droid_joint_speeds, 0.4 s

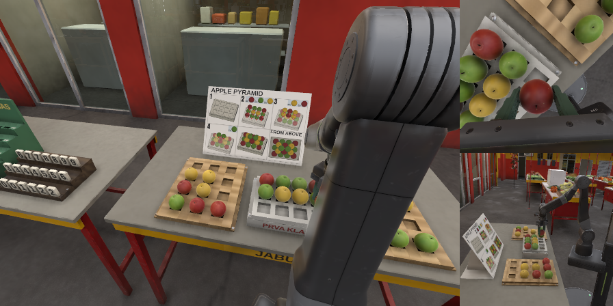R joints -19 21 102 0 57 42, 441 62 109, 0 -1 -100, -38 -93 1, 55. Torso joints 439. Base. Camera -97 50 626, 67 45 -59, 56 -83 0

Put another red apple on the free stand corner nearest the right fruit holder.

[0.00, 0.08, 0.05, 0.00, -0.13, 0.00, 0.53, 0.000, 0.000, 0.000, 0.000]
